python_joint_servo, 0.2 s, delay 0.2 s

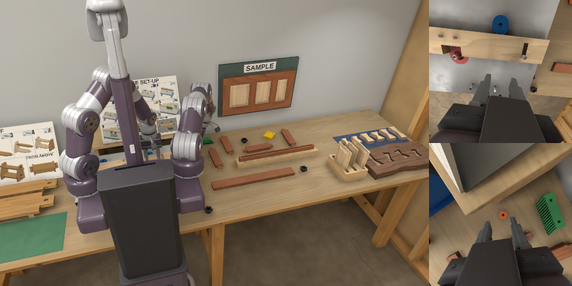R joints 24 60 22 60 26 44 -113, 531 -319 118, 7 30 -95, 93 -35 -4, 42. L joints -48 18 29 106 -1 26 44, 293 -67 242, 1 0 -100, -8 -100 0, 42. Torso joints 856. Base. Camera -864 -37 1173, 77 -22 -60, -26 -96 1
right.servo_j([0.411, 1.056, 0.381, 1.046, 0.460, 0.768, -1.964])
right.gripper.move(0.042)
left.servo_j([-0.837, 0.323, 0.498, 1.858, -0.011, 0.458, 0.770])
left.gripper.move(0.042)
torso.move(0.856)
base.move(0.000, 0.000, 0.000)

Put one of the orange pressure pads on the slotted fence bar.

right.servo_j([0.415, 1.122, 0.394, 0.991, 0.494, 0.747, -2.113])
left.servo_j([-0.836, 0.323, 0.494, 1.861, -0.009, 0.457, 0.767])
